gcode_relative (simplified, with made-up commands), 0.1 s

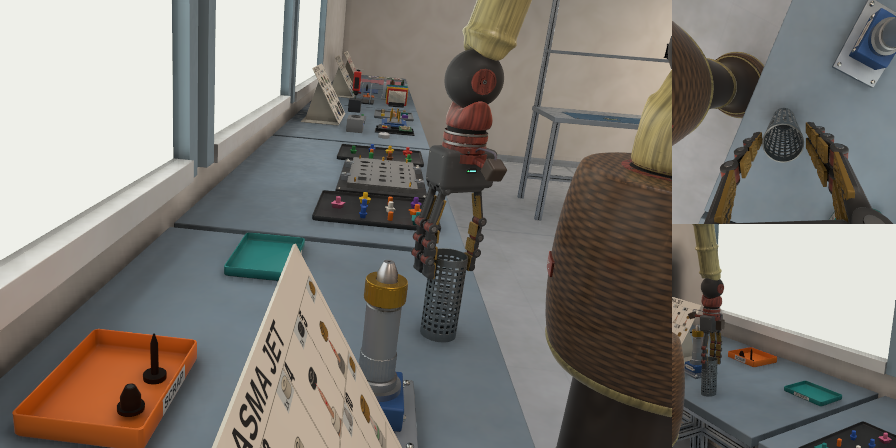R 371 136 128, 0 -1 -100, 79 61 -1, 70. Camera 349 1022 460, 21 -92 -31, -97 -25 8

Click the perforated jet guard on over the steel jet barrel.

G91 G1 X-0.1 Y0.2 Z-3.1
